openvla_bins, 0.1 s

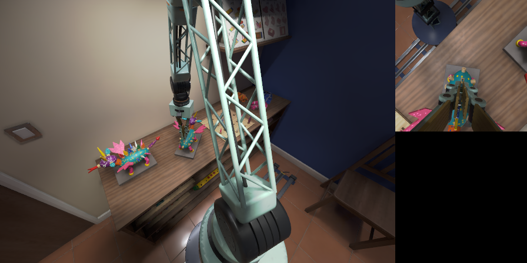R -89 17 879, 0 75 67, -97 -17 18, 5. Camera 832, 0 -71 -70

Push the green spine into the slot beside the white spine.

128 129 129 128 128 128 0
